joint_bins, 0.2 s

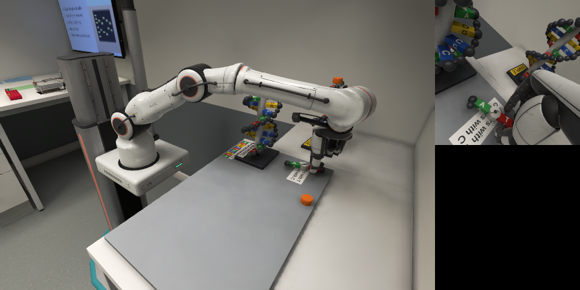R joints -11 54 44 2 109 -132, 701 255 942, -4 -1 -100, -28 96 0, 20, tips 21 37 177, 22 95 179, 9 62 105, -14 57 94, -30 55 85. Torso joints 446. Base. Camera 819 -453 1373, -52 70 -48, 80 59 -1

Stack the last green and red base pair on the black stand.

128 128 131 130 124 128 24 128 130 128 128 124 128 128 128 128 128 128 128 128 128 128 128 128 128 128
